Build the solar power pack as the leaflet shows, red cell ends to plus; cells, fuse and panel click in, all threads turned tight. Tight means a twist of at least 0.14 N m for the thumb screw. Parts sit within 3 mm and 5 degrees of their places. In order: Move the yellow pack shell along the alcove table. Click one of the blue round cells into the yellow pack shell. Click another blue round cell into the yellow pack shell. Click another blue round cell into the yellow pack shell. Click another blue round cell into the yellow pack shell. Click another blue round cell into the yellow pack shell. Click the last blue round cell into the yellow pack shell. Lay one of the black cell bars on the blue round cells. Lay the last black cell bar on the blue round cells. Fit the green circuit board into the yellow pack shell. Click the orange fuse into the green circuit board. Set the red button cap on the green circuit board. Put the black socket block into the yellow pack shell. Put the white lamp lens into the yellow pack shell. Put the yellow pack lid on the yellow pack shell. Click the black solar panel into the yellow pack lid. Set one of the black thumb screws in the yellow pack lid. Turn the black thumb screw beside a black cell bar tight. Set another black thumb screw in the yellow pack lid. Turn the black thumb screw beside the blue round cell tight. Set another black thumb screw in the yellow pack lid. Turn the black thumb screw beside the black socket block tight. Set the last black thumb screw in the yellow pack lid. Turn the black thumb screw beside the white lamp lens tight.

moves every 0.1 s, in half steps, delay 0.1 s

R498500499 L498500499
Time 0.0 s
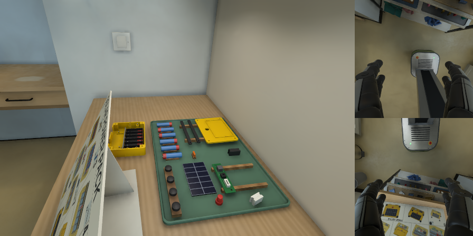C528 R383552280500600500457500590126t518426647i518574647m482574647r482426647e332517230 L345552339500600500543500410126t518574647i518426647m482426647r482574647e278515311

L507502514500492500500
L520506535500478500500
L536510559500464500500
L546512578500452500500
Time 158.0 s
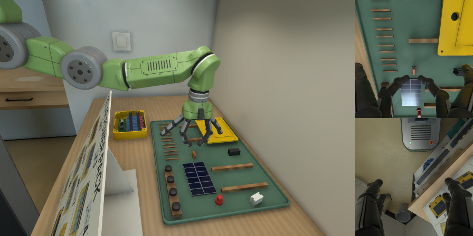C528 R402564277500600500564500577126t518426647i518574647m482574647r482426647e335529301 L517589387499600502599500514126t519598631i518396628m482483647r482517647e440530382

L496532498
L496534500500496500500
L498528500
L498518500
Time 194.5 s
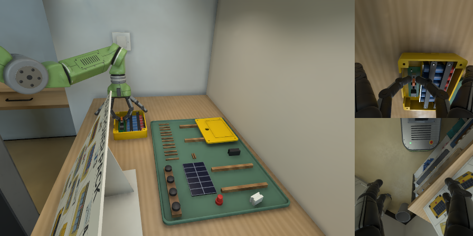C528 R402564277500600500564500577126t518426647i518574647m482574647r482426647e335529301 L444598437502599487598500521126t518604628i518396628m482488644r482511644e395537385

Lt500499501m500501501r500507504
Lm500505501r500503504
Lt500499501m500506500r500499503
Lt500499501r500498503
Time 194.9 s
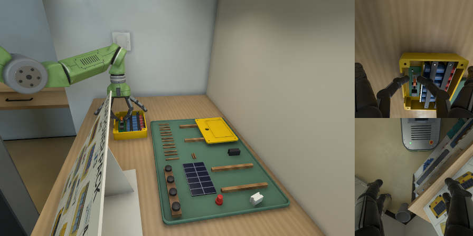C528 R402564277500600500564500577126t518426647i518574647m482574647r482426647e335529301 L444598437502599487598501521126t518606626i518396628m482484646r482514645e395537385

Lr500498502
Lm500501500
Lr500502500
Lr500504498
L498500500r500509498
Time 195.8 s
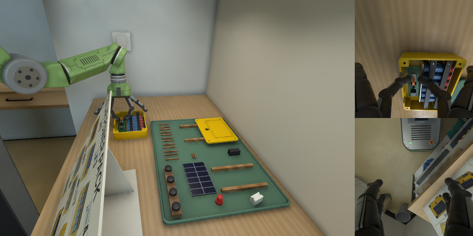C528 R402564277500600500564500577126t518426647i518574647m482574647r482426647e335529301 L444597437501600490598501521126t518605627i518396628m482487646r482518644e394537384

L501482488520500504500t500497503r500494503
L502486486518500504500t500496503m500500501r500493502
L501492490512500503500r500495501
Lt500498501
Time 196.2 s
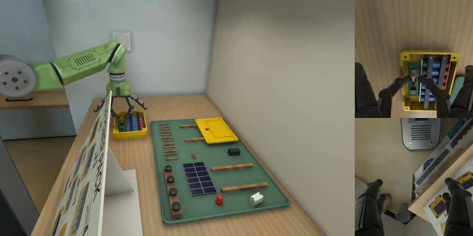C528 R402564277500600500564500577126t518426647i518574647m482574647r482426647e335529301 L444593436499600504598501521126t518602629i518396628m482486646r482516646e390537379

L500500500502500500500t500498501m500501500
hold
hold
hold
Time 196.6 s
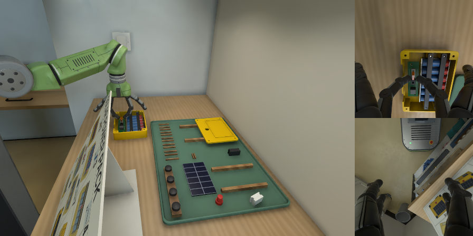C528 R402564277500600500564500577126t518426647i518574647m482574647r482426647e335529301 L445593435498600507598501521126t518600630i518396628m482487647r482513646e390537379

hold
L498498498510500501500
L498496496522500504500
L499498492529500507500
L497500492533500508500
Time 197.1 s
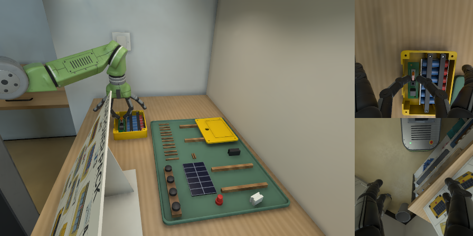C528 R402564277500600500564500577126t518426647i518574647m482574647r482426647e335529301 L445593435496598517598501521126t518599631i518396628m482487646r482513646e388538377

L497498494533500508500
L499498494530500505500
L500500496522502504500
L498502498514502504500
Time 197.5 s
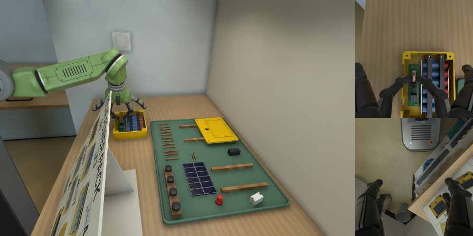C528 R402564277500600500564500577126t518426647i518574647m482574647r482426647e335529301 L444592434491592539598501521126t518599631i518396628m482487646r482513646e382539375

hold
hold
hold
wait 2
Lt500490508m500517492r500483492
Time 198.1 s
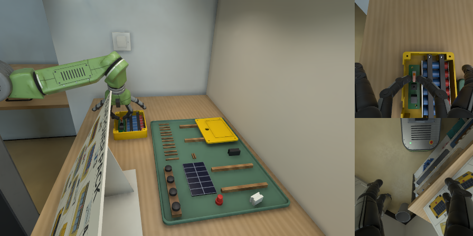C528 R402564277500600500564500577126t518426647i518574647m482574647r482426647e335529301 L444592434490590542598501521126t518599631i518396628m482487646r482513646e381539375

Lt500498502
Lt500501499m500516491r500484491
Lt500507495m500519489r500481489
Lr500481489
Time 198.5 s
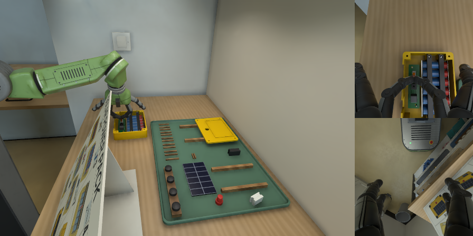C528 R402564277500600500564500577126t518426647i518574647m482574647r482426647e335529301 L444592434490590542598501521126t518597633i518396628m482495643r482506643e381539375

Lt500504498m500515491
Lt500503498m500513492
hold
Lt500500499
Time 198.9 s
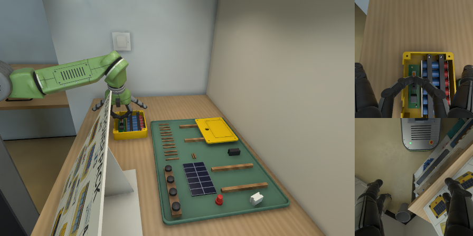C528 R402564277500600500564500577126t518426647i518574647m482574647r482426647e335529301 L444592434490590542598501521126t518602630i518396628m482494643r482506643e381539375

hold
Lm500514492
Lt500502499
Lt500481514m500495504r500495499
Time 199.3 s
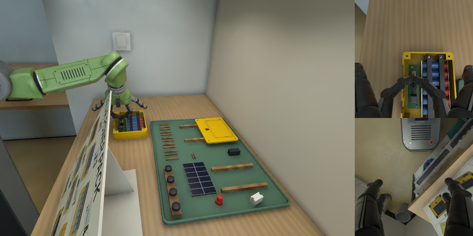C528 R402564277500600500564500577126t518426647i518574647m482574647r482426647e335529301 L445592434490590542598501521126t518602629i518396628m482493643r482505643e381539375

Lt500493506r500502503
Lt500502498r500505504
Lm500497503r500507503
Lt500507494m500496504
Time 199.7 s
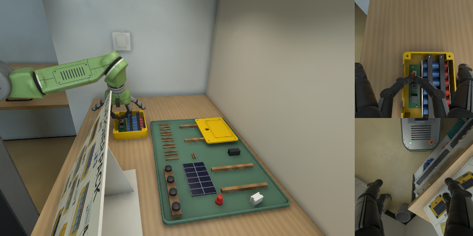C528 R402564277500600500564500577126t518426647i518574647m482574647r482426647e335529301 L444592434490590542598501521126t518595635i518396628m482489646r482506645e381539375

hold
Lt500501499m500495504
Lm500495502
Lm500495501
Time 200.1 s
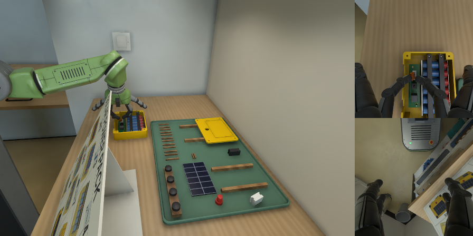C528 R402564277500600500564500577126t518426647i518574647m482574647r482426647e335529301 L444592434490590542598501521126t518602629i518396628m482488648r482511646e381539375

Lm500496499
Lm500498497
Lt500499500m500499497
Lm500502497
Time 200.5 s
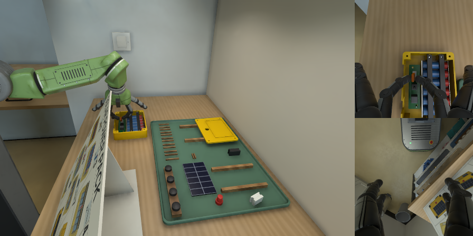C528 R402564277500600500564500577126t518426647i518574647m482574647r482426647e335529301 L444593434490590542598501521126t518602629i518396628m482487646r482511646e381539375

Lt500498501m500503499
L498500502498500498500t500497502m500503501
L500500504494500497500m500501502
L500500504
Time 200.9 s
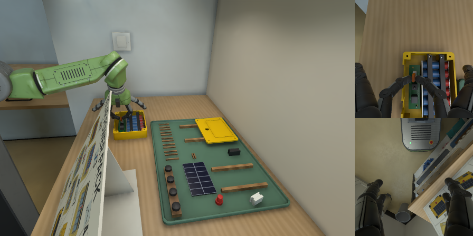C528 R402564277500600500564500577126t518426647i518574647m482574647r482426647e335529301 L444593434491590542598501521126t518600630i518396628m482489645r482511646e381539375

hold
hold
hold
Lt500484511m500512494r500488494
Lt500496504m500515492r500485492
